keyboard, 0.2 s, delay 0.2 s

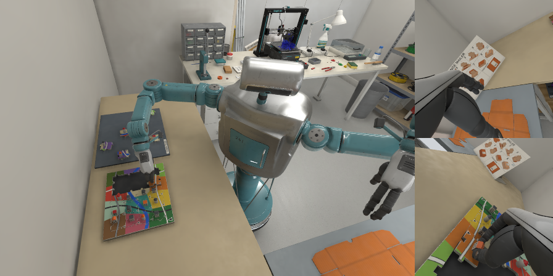R -202 737 531, 3 100 -3, 27 -4 -96, 3, tips 15 33 124, 16 59 126, 7 45 64. L 455 451 292, 0 100 0, 59 0 81, 96, tips 15 12 123, 21 -106 124, 4 -106 125. Base. Camera 1578, 3 68 74, 100 -5 0

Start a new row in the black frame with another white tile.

R> a1 f4 x3
